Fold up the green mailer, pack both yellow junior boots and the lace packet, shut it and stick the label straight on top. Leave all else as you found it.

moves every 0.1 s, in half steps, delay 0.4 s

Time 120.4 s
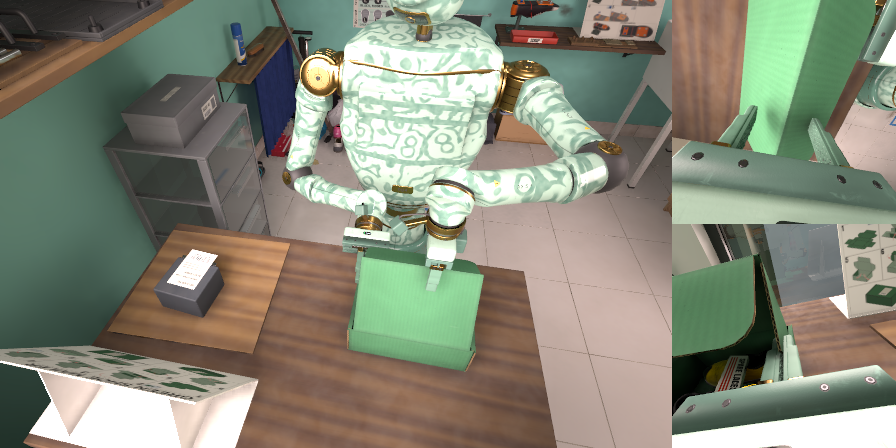C544 R511678385483520403401498517002e468678486 L548661376500600501519499598058e617608395

R501502504
R503514524500502500500
R502526544501498501500
R488516537508482509500
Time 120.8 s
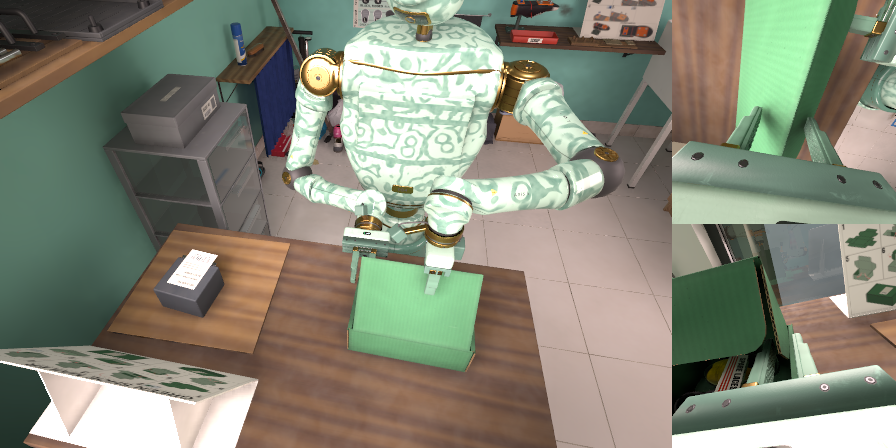C544 R511678385484521403401498516024e467678486 L548664376500600501519499598058e617609395

R471500518516466518500e398458497
R461494508520458522500e378438480
R461492508521456524500e380422476 L500504500496500501500
R461492510521456521500e387408475 L502516511481500503500
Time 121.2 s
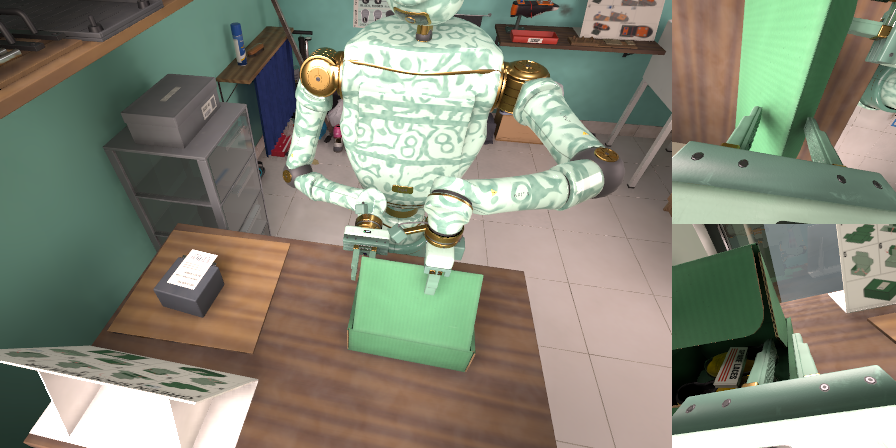C544 R511681392489523403401495510024e463677491 L548664376500600501519499598058e617609395

R455492510520460522503 L504530523467500505500
R431490510514474533500 L507538529460500506500
R407488510506488543500 L507538526461500508500
R396490512501494547500 L504540523464500508497
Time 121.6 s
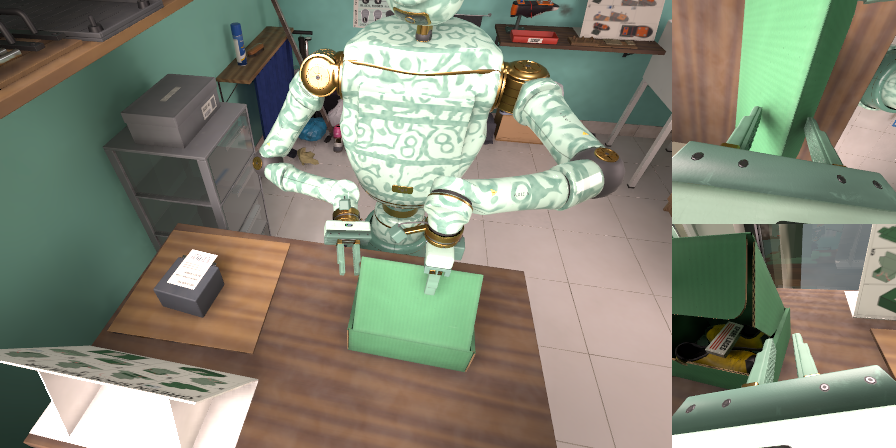C544 R503680394514538409405479477024e437661487 L548666377499600495519505598058e619610396

R394490513500496548505 L504542520466500506500e511546512
R397492519499498547500 L503542519470500505496
R399494528500498545503 L505538517479500503510
R401496536501498547500 L505524517504500499500
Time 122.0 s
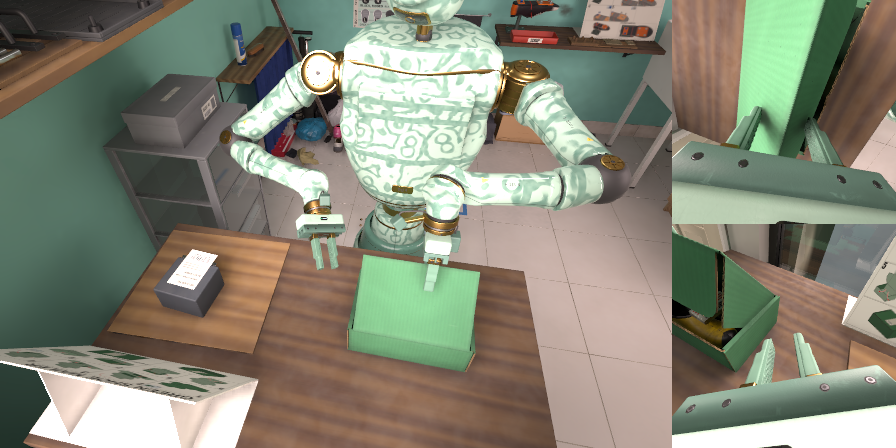C544 R487678396514548413416459463027e422642490 L549673382494595470518531593059e625617397

R405498544500498548503 L503508516530500495510
R406500548499498547500 L503504516542500493500
R409502551499498547500 L502502517544500493523
R410504555500498545500 L503512527542500493500
